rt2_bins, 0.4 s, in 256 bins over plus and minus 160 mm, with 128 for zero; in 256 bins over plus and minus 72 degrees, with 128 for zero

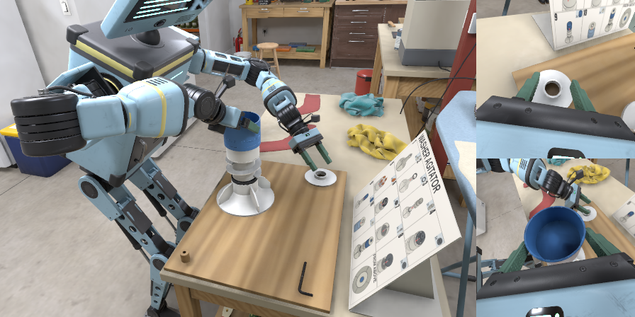R 411 -86 1044, 21 76 -61, 96 -26 0, 108. L 637 103 832, 64 -47 -61, -60 -80 -1, 60. Camera 697 -890 1443, -29 81 -51, 95 31 -5

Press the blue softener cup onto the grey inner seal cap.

0 128 128 132 128 128 128 37 128 128 128 128 128 128 115
